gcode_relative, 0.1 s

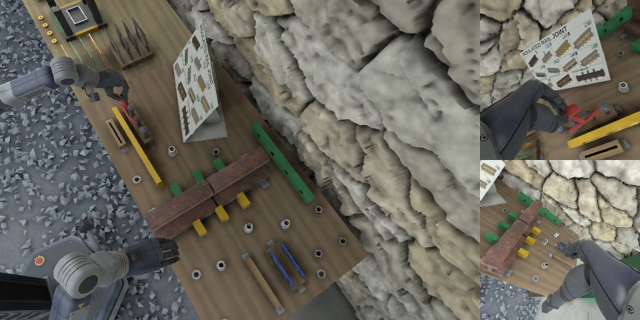R 552 -232 387, 0 0 -100, 100 0 0, 96, tips 15 -12 123, 21 106 124, 4 106 125, -13 107 122, -28 104 102. L 640 366 258, 0 0 -100, -98 -19 0, 1, tips 16 -37 125, 24 -54 125, 9 -52 125, -10 -43 56, -22 -41 51. Base. Camera 656 -414 1286, 23 33 -91, 89 -45 7

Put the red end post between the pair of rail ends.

T1 G91 G1 X0.3 Y-0.2 Z-0.2
T2 G91 G1 X0.0 Y-0.4 Z0.1 A0.0 B0.0 C0.0 S0.0
M100 (base) 23.2 -10.2 0.9
